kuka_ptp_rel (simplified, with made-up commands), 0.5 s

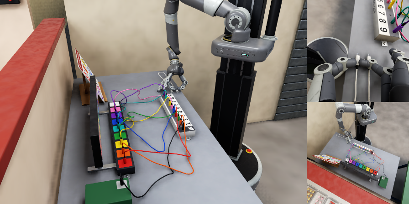R joints 83 64 -14 116 42 62 -128, 154 -298 811, 53 40 -74, 72 -68 15, 4, tips 0 -15 159, 30 98 175, 0 12 161, -30 113 166. Torso joints 877. Base. Camera 1479 369 1535, -74 -47 -48, -53 85 -1

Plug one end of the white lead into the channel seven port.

PTP_REL {A1 -0.90, A2 -5.70, A3 -1.15, A4 3.49, A5 -2.74, A6 1.74, A7 1.55}
GRIP(0.0)
SET_index({index_x 0.0, index_y -1.0, index_z 0.9})
SET_ring({ring_x 0.0, ring_y -6.7, ring_z 4.1})
